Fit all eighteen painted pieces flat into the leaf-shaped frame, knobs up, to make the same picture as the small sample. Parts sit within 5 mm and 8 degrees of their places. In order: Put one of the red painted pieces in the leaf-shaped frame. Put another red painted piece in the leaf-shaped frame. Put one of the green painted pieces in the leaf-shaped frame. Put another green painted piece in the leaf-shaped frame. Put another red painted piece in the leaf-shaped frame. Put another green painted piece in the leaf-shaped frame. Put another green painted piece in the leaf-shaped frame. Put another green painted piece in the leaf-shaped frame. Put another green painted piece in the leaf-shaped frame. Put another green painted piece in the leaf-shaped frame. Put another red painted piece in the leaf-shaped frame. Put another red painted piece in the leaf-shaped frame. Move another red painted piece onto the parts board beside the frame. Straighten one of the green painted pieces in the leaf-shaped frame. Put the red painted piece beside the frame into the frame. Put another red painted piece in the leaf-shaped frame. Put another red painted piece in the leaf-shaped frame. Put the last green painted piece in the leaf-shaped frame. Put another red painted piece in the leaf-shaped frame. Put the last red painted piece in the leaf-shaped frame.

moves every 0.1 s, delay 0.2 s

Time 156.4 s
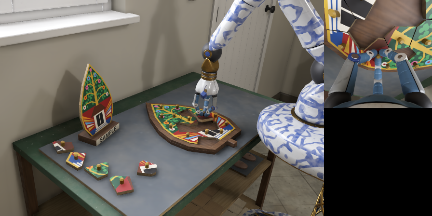C528 R553652531500600500431500573007t500489646i510506647m489506647e592522508

R500508500
R501505500
R501503501
hold
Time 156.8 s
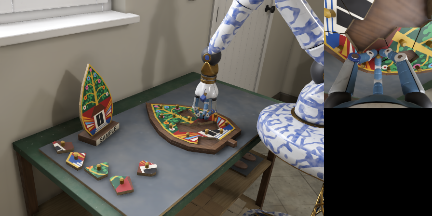C528 R553656531500600500431500573007t500489646i510506647m489506647e590524509

hold
Rt500506497i491496495m509495495
R500500501t500502499i497499499m503498499
Rt500499500i501500500m499500500
Rt500499500i501501500m499501500
Rt500499500i501501500m498502500
Rt500498500i502502500m498502500
R500500500t500496500i503503500m496503500
Ri504503500
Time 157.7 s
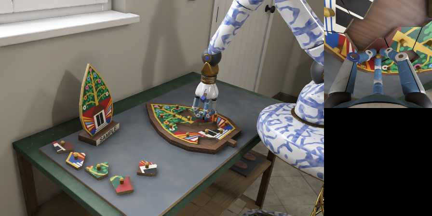C528 R553656531500600500431500573011t500487647i512506647m488507647e590525509

Rt500498499
Ri501501500
R500499500t500498500i502501500m498501500
R500494500t500495500i504502500m496502500
R500488500
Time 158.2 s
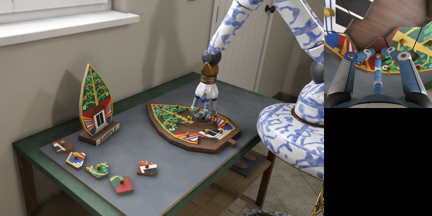C528 R553656531500600500431500573018t500483646i515509647m485509647e589525509

R500479499m498501500
R498475497500499500500i501501500
R491482487
R483493476500498500500t500502501i498499500m502499500
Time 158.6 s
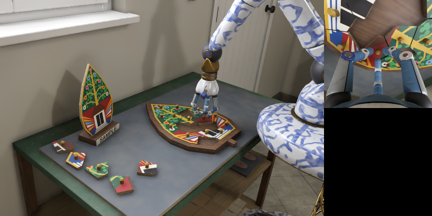C528 R553651531500600500431500573027t500479646i519510647m481511647e593522507

R474498462500498500500t500502499i496498498m504497498
R469500451500497500500t500501500i498499500m501499500
R466500446500496500500t500501500
R465501445500497500500
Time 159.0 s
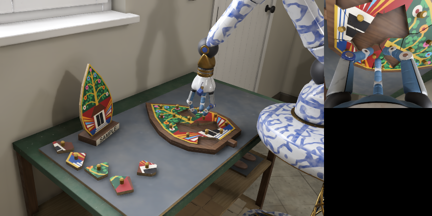C528 R546646521500600500430500571024t500480647i517510646m483510647e592520501

R464500445500497500500
R464500445500496500500
R465500446500496501500
R465501446499497501500
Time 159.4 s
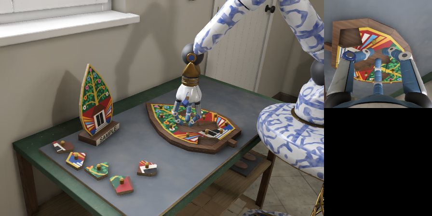C528 R531646497501600500426500567023t500481647i517510647m483510647e585525489

R465501446499497501500
R465501446500497501500
R466501447500497501500
R468502451499497501500
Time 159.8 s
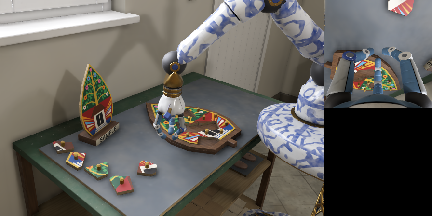C528 R515646474501600500423500563023t500481647i517510647m483510647e578534478

R475507464499497501500
R485513478
R493513489
R498509497
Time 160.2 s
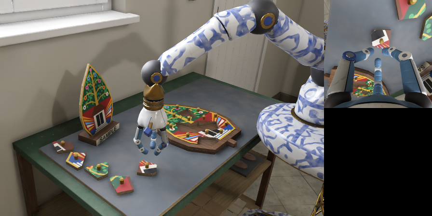C528 R501647454501600500420500560023t500481647i517510647m483510647e571547468

R499504501
R500501501
hold
hold
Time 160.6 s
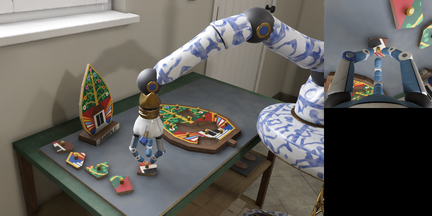C528 R499651451500600500420500560023t500481647i517510647m483510647e569551467

R500502501
R500506501
R500512500
R500516500t500503500i497498500m503499500
